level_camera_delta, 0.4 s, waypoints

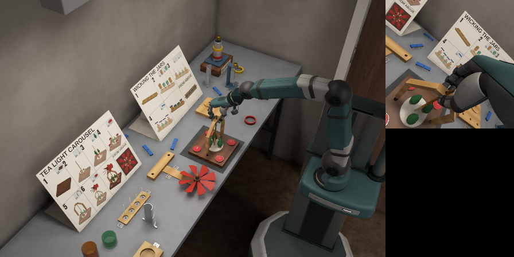R 117 1283 1377, -6 100 -1, -85 -5 52, 13, tips 16 31 124, 23 59 125, 6 59 125. Base. Camera 1477, 1 70 72, 100 -1 0

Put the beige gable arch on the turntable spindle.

R500500497500500500487t501518494i499490497m500492497 B500500500
